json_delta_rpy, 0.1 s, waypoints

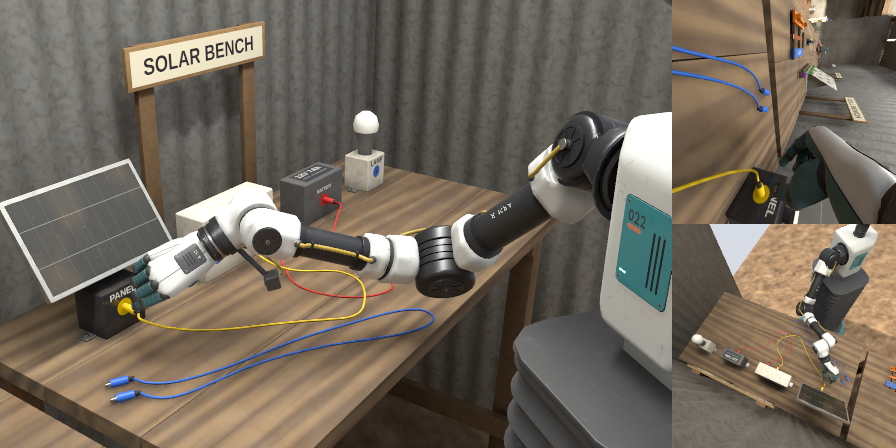R 601 -484 935, 55 -53 -64, 69 72 0, 10, tips 15 29 124, 15 65 125, 7 44 74, -10 41 66, -21 39 59. Base. Camera 624 611 1539, -27 -87 -40, -96 29 2

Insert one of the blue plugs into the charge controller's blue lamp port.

{"arm": {"position": {"x": 0.9, "y": 45.9, "z": 11.0}, "rotation": {"roll": 0.2, "pitch": 0.7, "yaw": 22.2}, "grip": 0.12, "thumb": {"thumb_x": 0.1, "thumb_y": 0.1, "thumb_z": 0.0}, "index": {"index_x": -0.1, "index_y": 0.1, "index_z": 0.0}, "middle": {"middle_x": -0.1, "middle_y": -0.1, "middle_z": -0.8}, "ring": {"ring_x": 0.0, "ring_y": -0.7, "ring_z": -0.2}, "little": {"little_x": 0.4, "little_y": 0.1, "little_z": -0.8}}, "base": {"forward": 0.5, "left": 0.5, "turn_left": 0.0}}
